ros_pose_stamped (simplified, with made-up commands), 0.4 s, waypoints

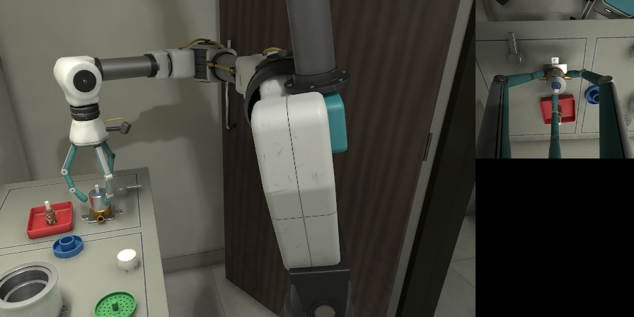R 519 -248 55, 0 2 -100, 16 99 2, 55, tips 0 -33 199, 29 18 199, -30 18 199. Base. Camera 88 512 548, 10 -89 -44, -99 -12 0
pose: {position: {x: 0.5192, y: -0.2484, z: 0.0547}, orientation: {x: -0.080, y: -0.997, z: -0.012, w: 0.001}}
gripper: {position: 0.0553}
thumb: {thumb_x: 0.0000, thumb_y: -0.0330, thumb_z: 0.1995}
index: {index_x: 0.0295, index_y: 0.0177, index_z: 0.1995}
middle: {middle_x: -0.0299, middle_y: 0.0176, middle_z: 0.1992}
base: {forward: 0.0000, left: 0.0000, turn_left: 0.000}

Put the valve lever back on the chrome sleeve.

pose: {position: {x: 0.5183, y: -0.2591, z: 0.1139}, orientation: {x: -0.080, y: -0.997, z: -0.008, w: 0.000}}
gripper: {position: 0.0560}
thumb: {thumb_x: 0.0000, thumb_y: -0.0344, thumb_z: 0.1997}
index: {index_x: 0.0301, index_y: 0.0180, index_z: 0.1995}
middle: {middle_x: -0.0301, middle_y: 0.0171, middle_z: 0.1992}
